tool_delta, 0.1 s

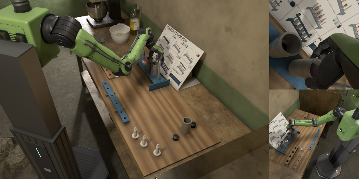R 135 815 1158, -5 92 -39, 86 23 45, 40, tips 14 20 124, 23 76 125, 6 74 124, -10 41 59. Base. Camera 969, 0 66 75, 100 0 0

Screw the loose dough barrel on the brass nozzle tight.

R499500500512525548486t502505499i500498500m500498500r500500500 B500500500
